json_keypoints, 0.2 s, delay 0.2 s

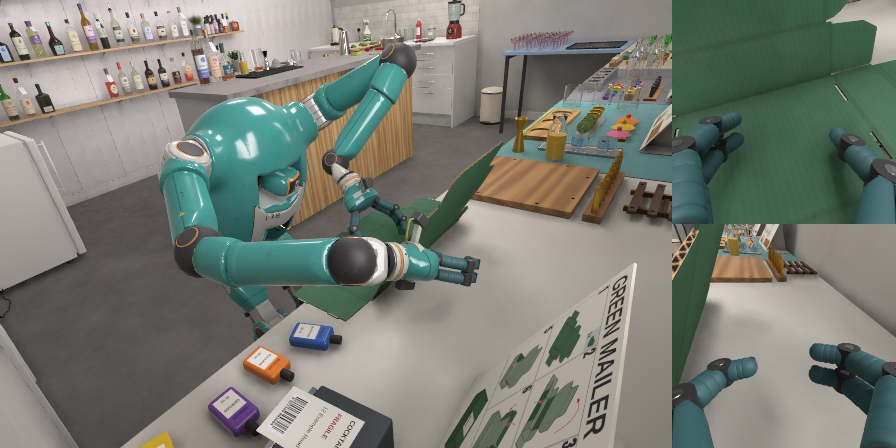R 725 -108 909, 29 87 -41, 96 -25 15, 46, tips 0 -33 130, 12 30 131, -12 30 131. L 490 10 835, 76 -20 -62, -33 -94 -9, 88, tips 0 55 145, 12 -50 146, -12 -49 147. Base. Camera 980 -674 1326, -61 64 -47, 76 64 -11
{"right": {"points": [690.8, -212.2, 957.9, 693.6, -100.2, 903.8, 756.5, -116.3, 913.5], "thumb": [0.0, -32.6, 130.0], "index": [11.5, 30.2, 130.6], "middle": [-11.5, 30.1, 130.7]}, "left": {"points": [398.9, 34.0, 909.1, 472.3, -40.8, 829.6, 507.3, 60.6, 839.6], "thumb": [0.0, 55.3, 145.4], "index": [11.5, -50.0, 146.4], "middle": [-11.5, -49.0, 146.8]}, "base": [0.0, 0.0, 0.000]}

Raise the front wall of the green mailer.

{"right": {"points": [706.9, -271.6, 949.4, 715.9, -160.5, 894.4, 777.0, -178.2, 906.8], "thumb": [0.0, -31.8, 130.1], "index": [11.5, 30.1, 130.5], "middle": [-11.5, 30.2, 130.6]}, "left": {"points": [442.9, 60.6, 951.3, 489.6, 2.5, 843.7, 510.4, 104.9, 848.3], "thumb": [0.0, 52.1, 145.4], "index": [11.5, -49.9, 146.3], "middle": [-11.5, -50.1, 146.8]}, "base": [-0.2, 0.0, 0.000]}
